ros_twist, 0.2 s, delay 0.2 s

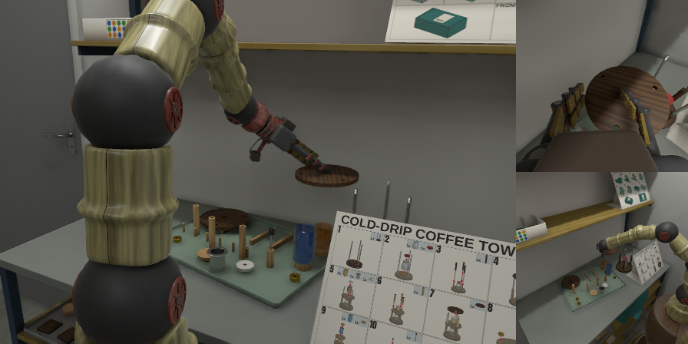R 740 -187 1106, 45 -68 -58, -86 -51 -6, 75. Base. Camera -361 -225 1397, 94 17 -28, 19 -98 2

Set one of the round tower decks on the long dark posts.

twist: {linear: {x: -0.143, y: -0.172, z: 0.076}, angular: {x: 0.02, y: 0.07, z: 0.17}}
gripper: {position: 0.066}
cmd_vel: {linear: {x: 0.000, y: 0.000}, angular: {z: 0.00}}
